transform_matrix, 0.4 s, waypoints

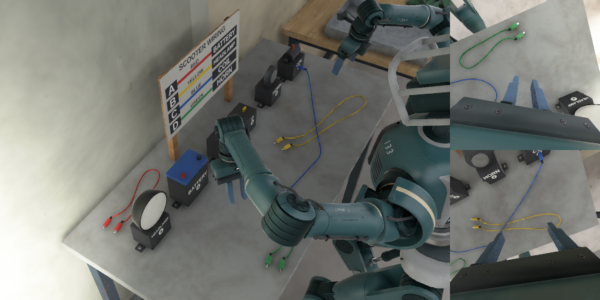R 371 -308 220, 21 -4 -98, -19 -98 0, 88. L 416 296 158, -20 14 -97, 59 81 0, 25. Base. Camera 54 941 1133, 36 -58 -73, -85 -52 0
right matrix: 0.959 -0.190 0.212 0.371 -0.185 -0.982 -0.045 -0.308 0.217 0.003 -0.976 0.220; gripper: 0.088
left matrix: -0.783 0.589 -0.200 0.416 0.571 0.808 0.144 0.296 0.246 -0.001 -0.969 0.158; gripper: 0.025
base: 0.000 0.000 0.000

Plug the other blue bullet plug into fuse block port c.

right matrix: 0.959 -0.190 0.211 0.371 -0.185 -0.982 -0.044 -0.308 0.216 0.003 -0.976 0.219
left matrix: -0.950 0.177 -0.255 0.430 0.171 0.984 0.045 0.257 0.259 -0.001 -0.966 0.143
